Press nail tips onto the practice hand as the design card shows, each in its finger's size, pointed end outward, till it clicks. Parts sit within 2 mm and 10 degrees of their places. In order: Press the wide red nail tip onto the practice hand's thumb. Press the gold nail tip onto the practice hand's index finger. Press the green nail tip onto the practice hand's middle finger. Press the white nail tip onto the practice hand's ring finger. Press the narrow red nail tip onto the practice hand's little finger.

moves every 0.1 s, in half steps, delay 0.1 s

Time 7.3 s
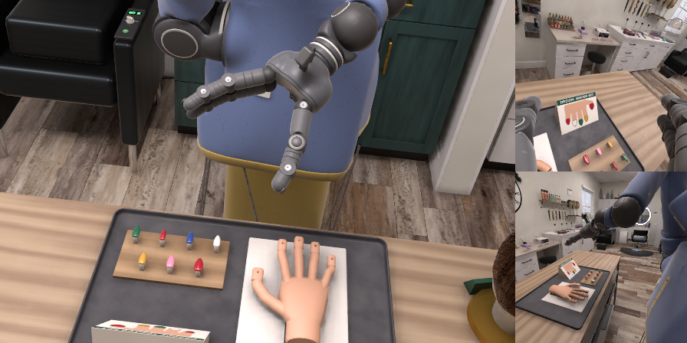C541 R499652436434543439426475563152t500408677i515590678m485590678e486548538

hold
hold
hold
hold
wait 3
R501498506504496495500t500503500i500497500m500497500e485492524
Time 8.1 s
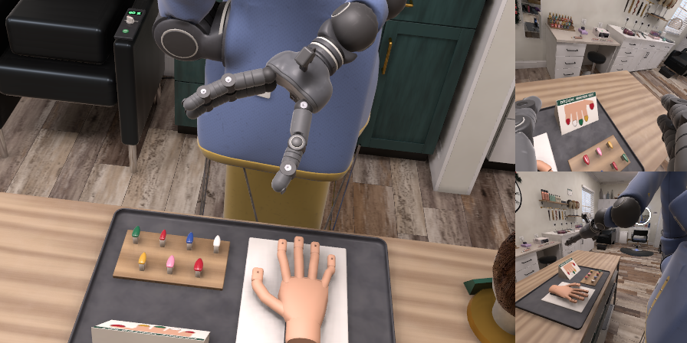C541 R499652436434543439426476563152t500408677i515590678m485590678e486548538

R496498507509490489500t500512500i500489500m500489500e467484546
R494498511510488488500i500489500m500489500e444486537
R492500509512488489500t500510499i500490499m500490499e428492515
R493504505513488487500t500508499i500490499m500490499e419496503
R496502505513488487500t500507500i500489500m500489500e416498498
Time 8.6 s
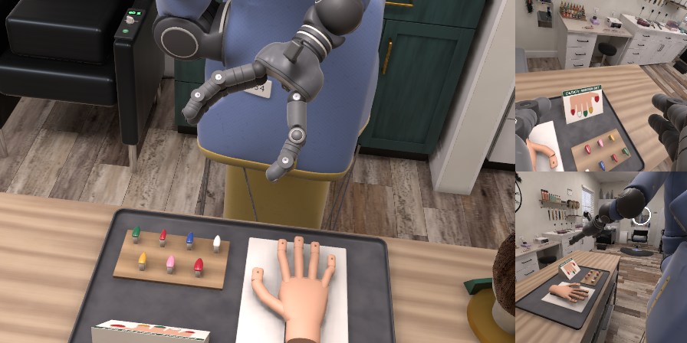C541 R497652438443553437419477554132t500422677i515576678m485576678e476545545

R498502506510488488500t500506500i500488500m500488500e407506483
R496502507510488488500t500506500i500488500m500488500
R494504508510490488500t500507500i500488500m500488500
R494504508512490489500t500508500i500488500m500488500
R496504507512488489500t500508500i500488500m500488500
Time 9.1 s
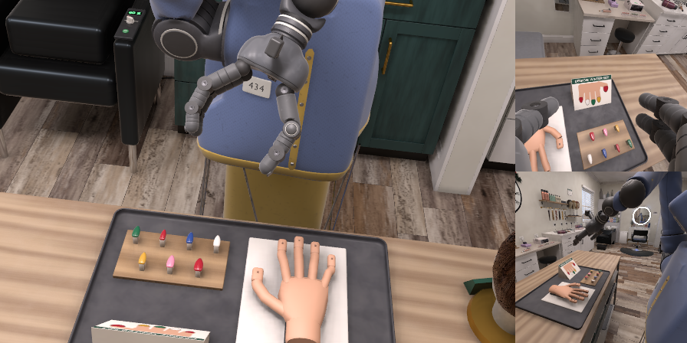C541 R495654439457565438412482544103t500433677i515558678m485558678e454546544

R495506506511488486500t500509500i500488496m500488496
R495508506511488486500t500509500i500488491m500488491
R495508506512488489500t500510500i500487484m500487484e413528480
R495508509512488489500t500509500i500488486m500488486e415532477
R494510508512490489500t500511493i500489492m500489492
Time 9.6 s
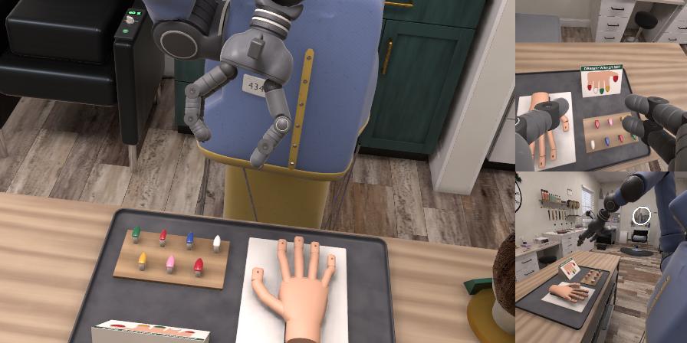C541 R494657441471576442406489532067t500447677i515536665m485536665e433551542

R494510508510490488500t500512488i500490497m500490497
R494514508510488488500t500512484i500489499m500489499e414542476
R494516508510488488500t500512488i500494499m500494499e407554459
R491520505513488487500t500509494i500495500m500495500e416552467
R492522506513488487500t500507498e427544484
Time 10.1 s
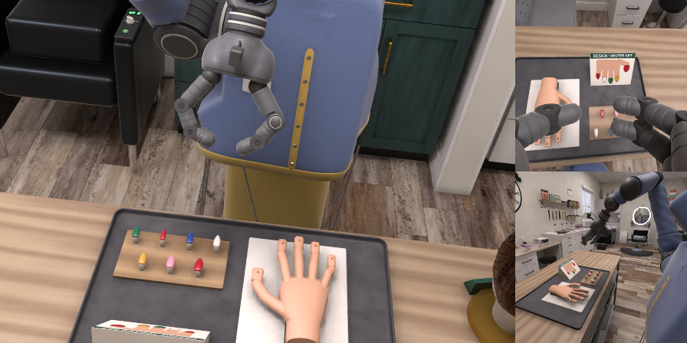C541 R492661442486584447402497521034t500466659i515523660m485523660e412560537

R494522511510490488500t500505500e434542492
R493528512510490488500t500505500e435544491
R490534510512490489500t500503500
R488540508509490492500t500505499i500497499m500497499
R492542509506492492500t500504500i500501500m500501500
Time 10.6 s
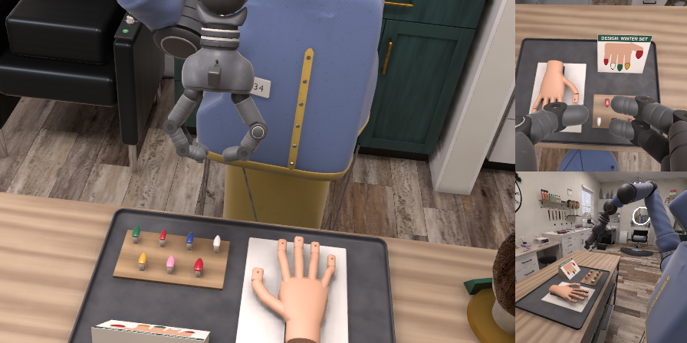C541 R489670444500590456401506512024t500474659i515520660m485520660e396571534

R494542511504496495500t500504499i500498499m500498499
R495540509504498498500t500502500i500501500m500501500
R496542507506498499500e487518484
R496540505510500500500
R497532503516500503500
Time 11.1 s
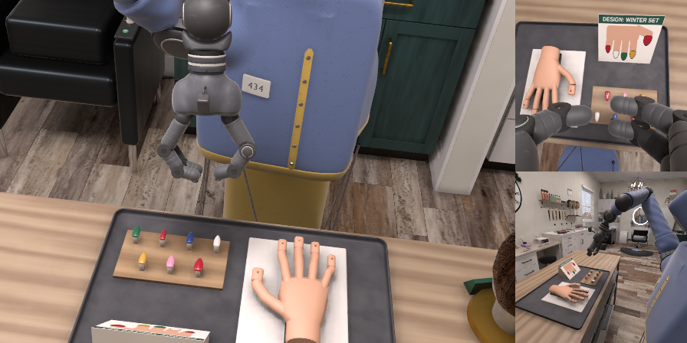C541 R487682446504592460401508509019t500478658i515520660m485520660e389578529

R499526502519500502500
R500520500519500502500
R500518503519500502500
R502518501520500504500
R502520501520500504500
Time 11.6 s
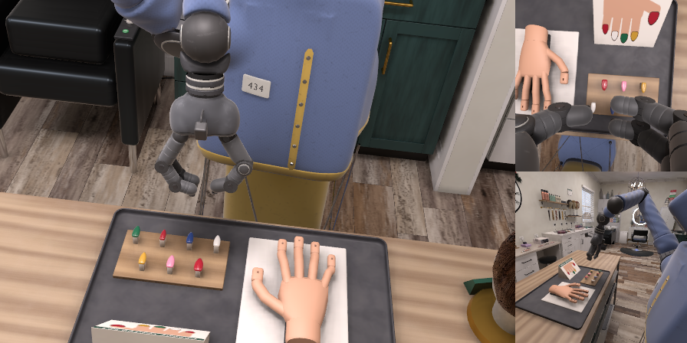C541 R486689447502597476401505510020t500478658i515520660m485520660e391580522

R503520500520500504500
R502522501519502502500e516508472
R500522500517500501500e514508473
R500520500514500501500
R503518500512500502500
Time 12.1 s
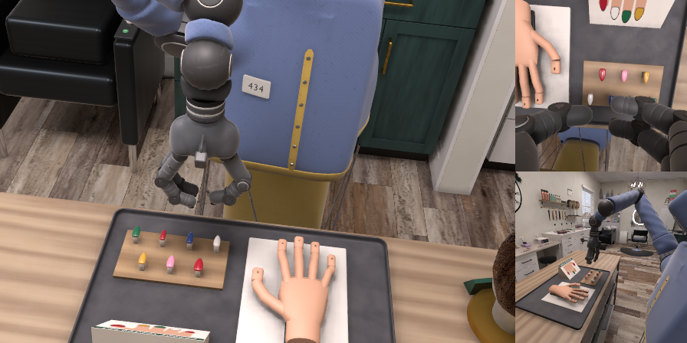C541 R485696447501600494401501511020t500478658i515520660m485520660e396581514

R503518503509500502500
R502514501506500502500
R502510501
R502508501
R502506501
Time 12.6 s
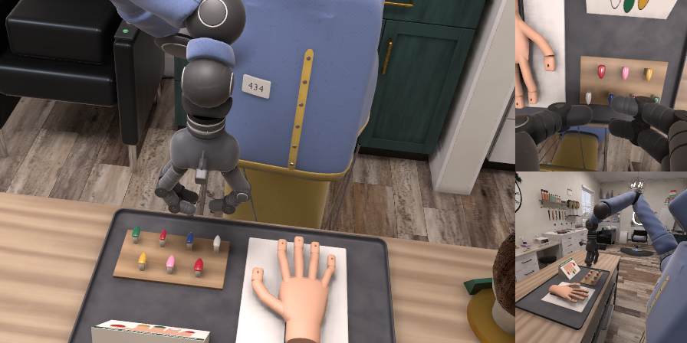C541 R485700447499600500401499511020t500478658i515520660m485520660e398583509

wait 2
R503496503500500500500
hold
R503502500
R502522491
R501544483
